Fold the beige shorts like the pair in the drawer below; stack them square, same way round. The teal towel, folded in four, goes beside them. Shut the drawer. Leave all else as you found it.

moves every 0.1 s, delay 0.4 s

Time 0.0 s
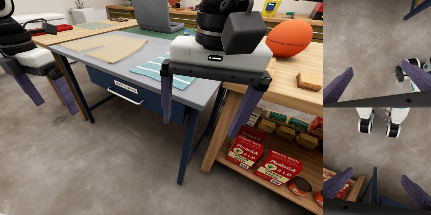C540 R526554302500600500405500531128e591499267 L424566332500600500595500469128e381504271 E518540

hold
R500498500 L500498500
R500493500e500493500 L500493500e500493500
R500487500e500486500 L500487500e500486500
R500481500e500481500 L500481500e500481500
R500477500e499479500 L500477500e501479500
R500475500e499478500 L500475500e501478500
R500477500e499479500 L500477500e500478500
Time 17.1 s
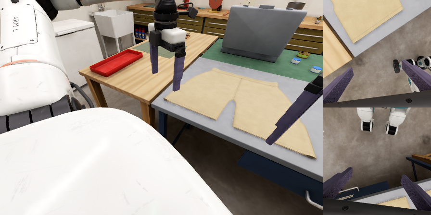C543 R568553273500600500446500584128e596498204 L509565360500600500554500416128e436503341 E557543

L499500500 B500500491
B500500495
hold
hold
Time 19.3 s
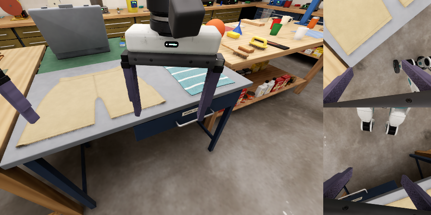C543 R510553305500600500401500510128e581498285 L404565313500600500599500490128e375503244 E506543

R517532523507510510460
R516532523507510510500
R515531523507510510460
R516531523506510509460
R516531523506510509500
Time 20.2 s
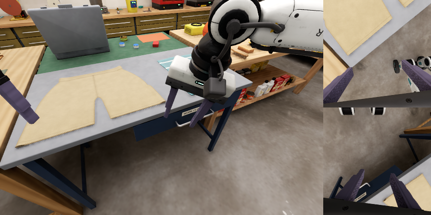C543 R520575321480596518409475532050e606515281 L404565313500600500599500490128e375503244 E506543

R517530523507510509500
R517530523507510509500
R517530523507510510500
R517530523507510510500
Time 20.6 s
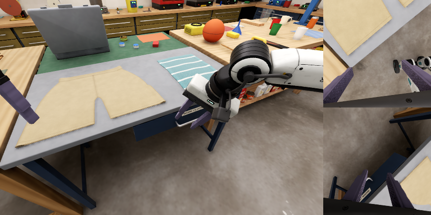C543 R528589331470590532419458541050e617525275 L404565313500600500599500490128e375503244 E506543

R518530524507510509500
R518529524507510509500
R518529523507511510500
R518529523508511510500
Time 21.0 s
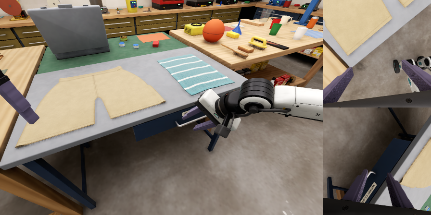C543 R535603341463581546434442548050e623537269 L404565313500600500599500490128e375503244 E506543

R518529524508510509500
R519529524507510509500
R518529523507510510500
R518529523507510510500e487551481
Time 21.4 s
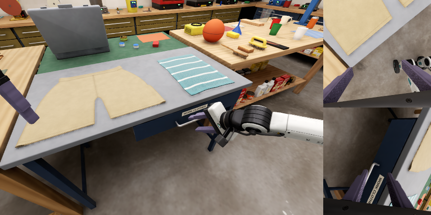C543 R543616352460569560451429550050e625550264 L404565313500600500599500490128e375503244 E506543

R518527522507510509500e482553478
R513517513504507505500e487534485
R505505505e494513494
R501499502501501500500e498503499
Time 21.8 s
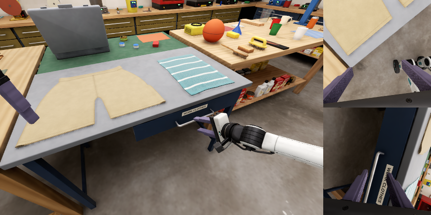C543 R551629362461556573470417548050e622568258 L404565313500600500599500490128e375503244 E506543

Re499501500
hold
R499500502500500500488
R495505510503500502500
